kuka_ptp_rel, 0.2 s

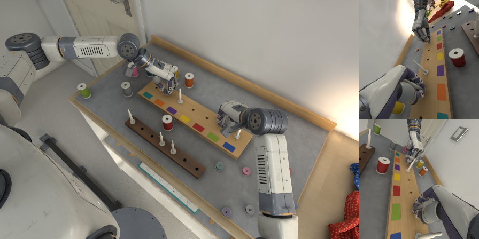R joints 48 38 -40 98 76 -71 -19, 572 -120 56, 2 14 -99, 50 86 14, 0, tips 14 38 124, 24 54 125, 6 53 124, -10 41 60, -22 41 54. L joints 78 52 -83 100 94 -47 -17, 568 141 57, 4 -9 -100, -50 86 -10, 1, tips 15 -39 124, 23 -54 125, 6 -56 125, -10 -42 60, -21 -40 55. Torso joints 657. Camera 167 -262 672, 43 37 -82, 63 -78 -2

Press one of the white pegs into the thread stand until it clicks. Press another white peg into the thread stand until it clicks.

R: PTP_REL {A1 -0.99, A2 -0.30, A3 -0.35, A4 -1.03, A5 -0.37, A6 1.09, A7 -1.20}
R: GRIP(0.0)
R: SET_thumb({thumb_x 1.1, thumb_y 0.5, thumb_z 0.1})
L: PTP_REL {A1 -1.27, A2 -0.53, A3 -0.22, A4 -0.97, A5 -0.35, A6 0.95, A7 -0.82}
L: GRIP(0.0)
